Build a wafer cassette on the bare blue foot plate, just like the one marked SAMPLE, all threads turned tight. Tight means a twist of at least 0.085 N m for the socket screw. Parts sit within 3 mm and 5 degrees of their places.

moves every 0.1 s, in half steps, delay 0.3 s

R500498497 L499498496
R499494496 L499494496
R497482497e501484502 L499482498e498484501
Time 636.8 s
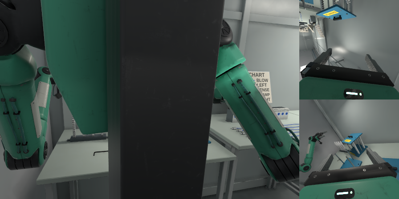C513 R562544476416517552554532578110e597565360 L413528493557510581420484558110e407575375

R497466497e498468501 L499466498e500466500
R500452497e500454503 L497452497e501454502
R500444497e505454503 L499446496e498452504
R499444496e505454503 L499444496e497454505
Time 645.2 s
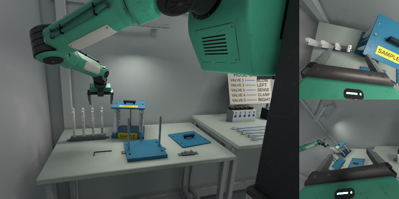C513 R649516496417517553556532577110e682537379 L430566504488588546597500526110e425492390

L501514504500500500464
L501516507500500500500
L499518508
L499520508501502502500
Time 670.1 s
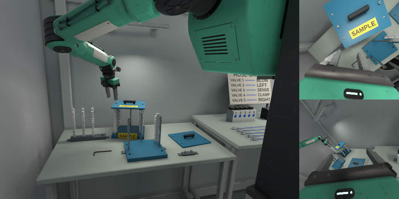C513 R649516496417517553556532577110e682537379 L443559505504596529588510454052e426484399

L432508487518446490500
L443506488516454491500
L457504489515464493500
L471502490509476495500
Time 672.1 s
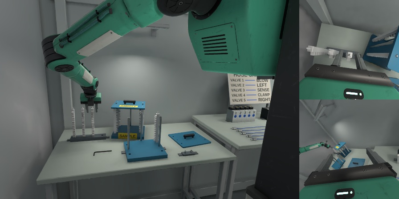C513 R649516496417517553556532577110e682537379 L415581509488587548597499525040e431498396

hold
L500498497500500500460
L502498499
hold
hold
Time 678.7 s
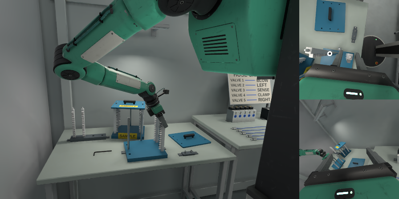C513 R649516496417517553556532577110e682538380 L524583468547587513526501403040e435505399

L486450496e481468496
L473444499500494500500
L457450505500486500500
L438464513500478500500
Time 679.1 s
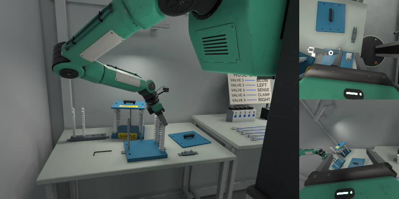C513 R649516496417517553556532577110e682537380 L523578468547587513526501403040e433501398

L419480519500470500500
L406492525500464500500
L400498527500462500500
L401498529500462500500
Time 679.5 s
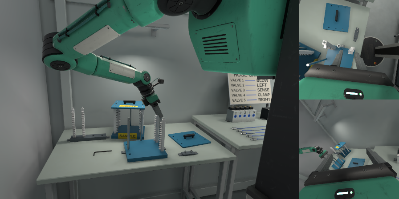C513 R649516496417517553556532577110e682537379 L513569470545587518537501407040e427495392

L400498527500460500500e483482467
L400496527500460500500e485482470
L399498526500460500500e488486473
L397498527500460500500e491488477
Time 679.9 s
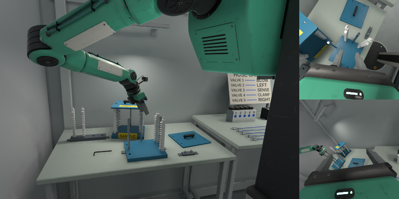C513 R649516496417517553556532577110e682537379 L492569476539587530561500420040e423492383

L400498527501462502500
L398496528501462502500
L399498526500460500500
L399496526500460500500
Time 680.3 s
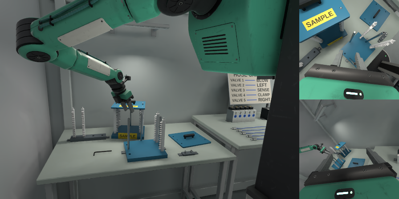C513 R649516496417517553556532577110e682537379 L470569482529587539581500441040e421489378

L397498524501460502500
L397498524501460502500
L399498523500460500500e500494513
L399496526498460501500
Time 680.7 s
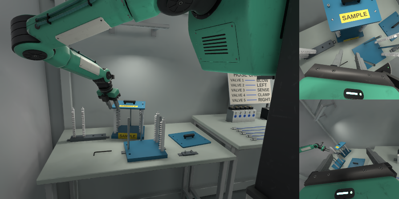C513 R649516496417517553556532577110e682537379 L449568487517587546594499466040e421489377

L399496526500462503500
L402498523501462502500
L405498520500462500500
L416496519500466500500
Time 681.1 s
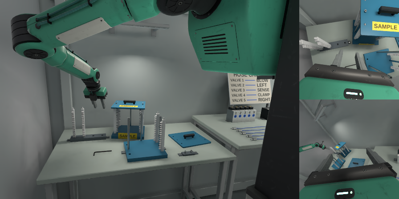C513 R649516496417517553556532577110e682537379 L427568493503588548600500495040e421488380

L434496514501474502500
L458496509501482502500
L478496505
hold
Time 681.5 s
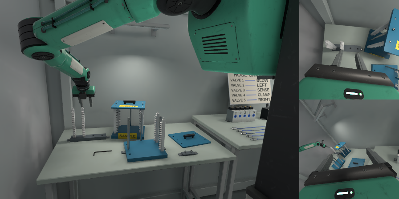C513 R649516496417517553556532577110e682537379 L408568497491588547598499520040e423489384

L499498498
hold
hold
hold
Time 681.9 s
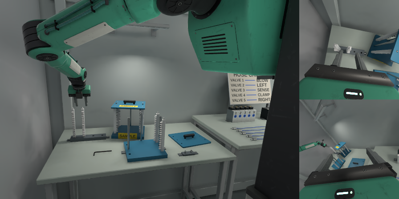C513 R649516496417517553556532577110e682537379 L404568499488587547597500525040e423489385

hold
L503498497500498500500
L504498499
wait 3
L500504503
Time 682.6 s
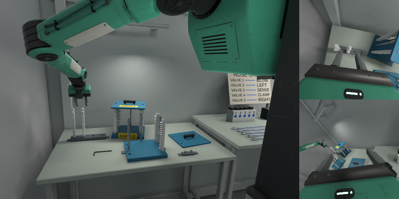C513 R649516496417517553556532577110e682537379 L404568499488587547597500526040e423489386

L500512506
L499524511501502502500
L499530514
L499536517
L497536518e520516536
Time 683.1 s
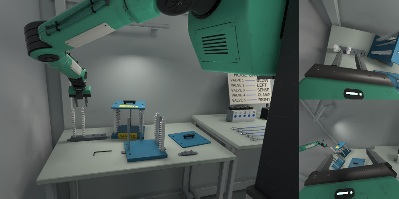C513 R649516496417517553556532577110e682537379 L404570500488587547597500526040e424491388

L497532515
L498524513
L498518507
L500510506
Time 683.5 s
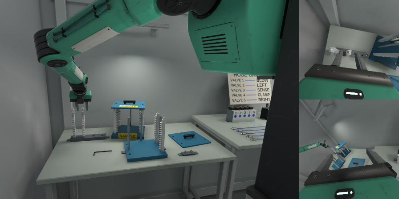C513 R649516496417517553556532577110e682537379 L403578504488587547597500525040e428495394

L500504503
L500500500
hold
L502496499500500500460
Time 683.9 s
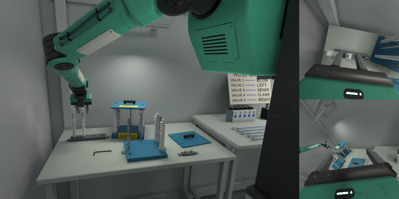C513 R649516496417517553556532577110e682537379 L402582506488587547597500525040e430497397

hold
hold
hold
L500498497
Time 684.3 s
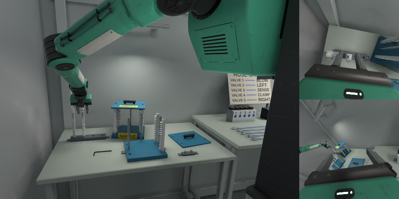C513 R649516496417517553556532577110e682537379 L402582506488587547597500525017e430497397

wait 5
L500498497
hold
hold
hold
L500494497
L500486497
L502474499
L503464497
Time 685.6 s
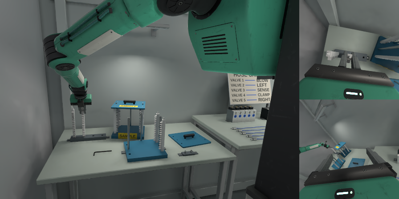C513 R649516496417517553556532577110e682537379 L402582506488587547597500525013e430497397

L509458495500496500500
L516460491500488500500
L532470488500480500500
L544478484500472500500
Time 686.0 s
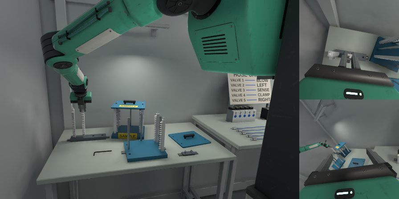C513 R649516496417517553556532577110e682537379 L402577506487587547597500526013e428494394

L554488480500466500500
L556492479500462500500e499500498
L560496478500460500500e503504503
L558494479500460500500
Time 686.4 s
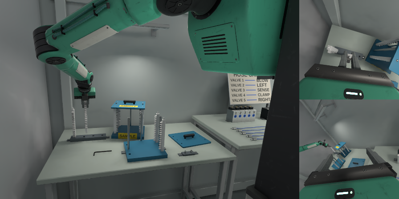C513 R649516496417517553556532577110e682537379 L409571503480587545591500541013e426492391

L560496478500460500500
L560496478500460500500
L560496475500460500500
L562496477500460500500
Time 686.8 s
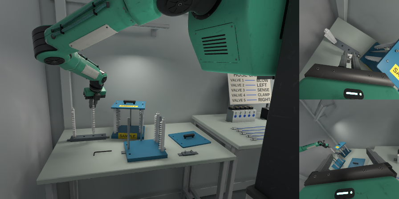C513 R649516496417517553556532577110e682537379 L422570499468587537576500565013e426493392

L560496475500460500500
L560496475500460500500e520516527
L560496475500460500500
L563494475500460500500
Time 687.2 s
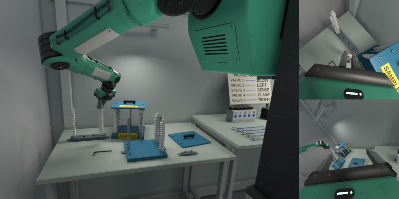C513 R649516496417517553556532577110e682537379 L434570495459587526554500584013e430498395

L562496474500460500500
L563496475500460500500
L563498475500462500500
L562496477500462500500e531522531
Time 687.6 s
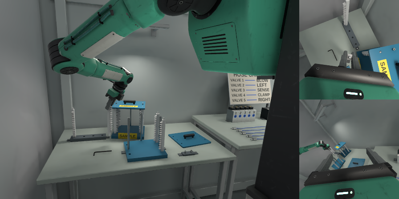C513 R649516496417517553556532577110e682537379 L447569490453587514528500596013e435502400

L560496475500460500500e533522530
L560496475500462500500e535524528
L554502478499468498500
L543506482500474500500
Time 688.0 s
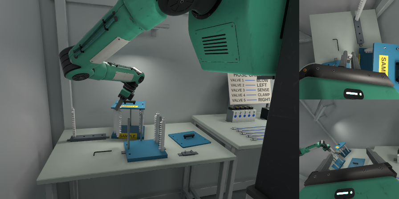C513 R649516496417517553556532577110e682537379 L460569485451587500500500600013e441507406

L527512488500482500500
L515514493500490500500
L502510496
L500506497
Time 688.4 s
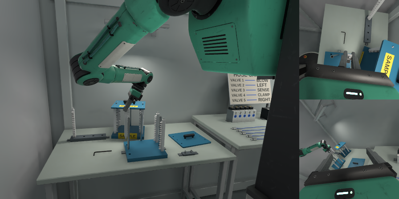C513 R649516496417517553556532577110e682537379 L470570481453587489478500597013e447512409

hold
hold
hold
L499502498
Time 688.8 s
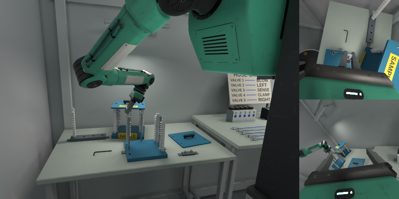C513 R649516496417517553556532577110e682537379 L471572481453587488475500597013e448513409

L499508498
L497516497
L497520497
L497522497
L499522498
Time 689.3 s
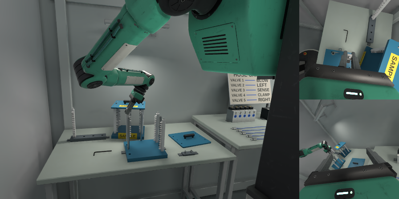C513 R649516496417517553556532577110e682537379 L471574481453587488475500597013e448514409

L499520498
L500516497
L499514496503500500500
L498514494
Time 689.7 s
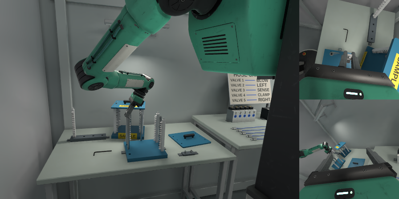C513 R649516496417517553556532577110e682537379 L471579481453587488475500597013e450515409

L499512496502500499500
L499508496e500496503
L500506497
hold
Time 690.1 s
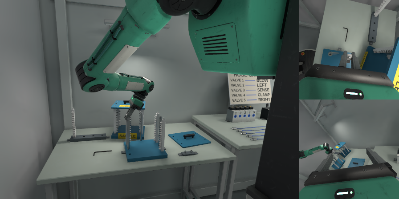C513 R649516496417517553556532577110e682537379 L471582481453588489475499597013e450517408

hold
hold
L497506497502500499527
hold
